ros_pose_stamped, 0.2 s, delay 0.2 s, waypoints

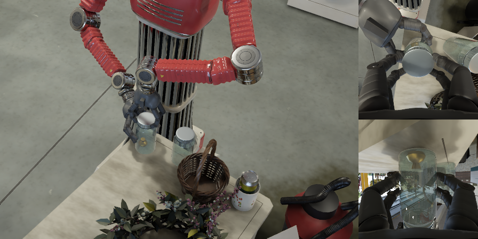R 417 172 824, 46 79 -40, -86 50 1, 68, tips 19 -42 146, 18 41 144, -18 42 146, -18 -44 147. L 423 176 918, 0 2 -100, -20 98 2, 53, tips 19 34 146, 18 -35 146, -18 -33 146, -18 32 145. Camera 1496 862 2237, -62 -32 -71, -54 84 9
right_pose: {position: {x: 0.4171, y: 0.1718, z: 0.8241}, orientation: {x: -0.416, y: 0.725, z: 0.276, w: 0.474}}
right_gripper: {position: 0.0676}
right_thumb: {thumb_x: 0.0187, thumb_y: -0.0423, thumb_z: 0.1458}
right_index: {index_x: 0.0184, index_y: 0.0413, index_z: 0.1441}
right_middle: {middle_x: -0.0184, middle_y: 0.0423, middle_z: 0.1459}
right_ring: {ring_x: -0.0184, ring_y: -0.0436, ring_z: 0.1466}
left_pose: {position: {x: 0.4231, y: 0.1757, z: 0.9183}, orientation: {x: 0.102, y: -0.995, z: -0.009, w: 0.000}}
left_gripper: {position: 0.0532}
left_thumb: {thumb_x: 0.0193, thumb_y: 0.0342, thumb_z: 0.1458}
left_index: {index_x: 0.0184, index_y: -0.0350, index_z: 0.1460}
left_middle: {middle_x: -0.0184, middle_y: -0.0326, middle_z: 0.1460}
left_ring: {ring_x: -0.0184, ring_y: 0.0317, ring_z: 0.1453}

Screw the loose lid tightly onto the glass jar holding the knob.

right_pose: {position: {x: 0.4170, y: 0.1715, z: 0.8239}, orientation: {x: -0.416, y: 0.722, z: 0.278, w: 0.478}}
right_gripper: {position: 0.0535}
right_thumb: {thumb_x: 0.0184, thumb_y: -0.0043, thumb_z: 0.1356}
right_index: {index_x: 0.0184, index_y: -0.0096, index_z: 0.1228}
right_middle: {middle_x: -0.0184, middle_y: -0.0095, middle_z: 0.1281}
right_ring: {ring_x: -0.0184, ring_y: 0.0095, ring_z: 0.1269}
left_pose: {position: {x: 0.4248, y: 0.1746, z: 0.9160}, orientation: {x: -0.204, y: -0.979, z: -0.012, w: 0.001}}
left_gripper: {position: 0.0385}
left_thumb: {thumb_x: 0.0188, thumb_y: -0.0006, thumb_z: 0.1316}
left_index: {index_x: 0.0184, index_y: 0.0151, index_z: 0.1230}
left_middle: {middle_x: -0.0174, middle_y: 0.0165, middle_z: 0.1220}
left_ring: {ring_x: -0.0184, ring_y: -0.0162, ring_z: 0.1223}
